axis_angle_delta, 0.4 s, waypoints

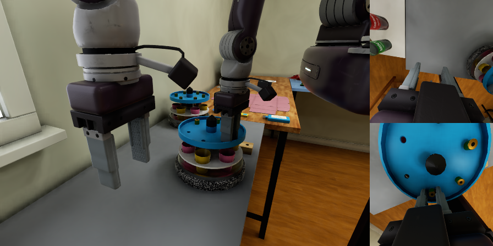R 294 48 144, 0 0 -100, -26 -96 0, 24. L 383 340 212, 0 0 -100, -1 -100 0, 55. Base. Camera 209 515 370, 39 -84 -38, -91 -42 -1

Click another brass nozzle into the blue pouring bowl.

right position: 0.3 -0.1 1.9; rotation: 0.50 0.77 0.40 0.1
left position: 0.0 0.0 0.0
base: 0.0 0.0 0.0
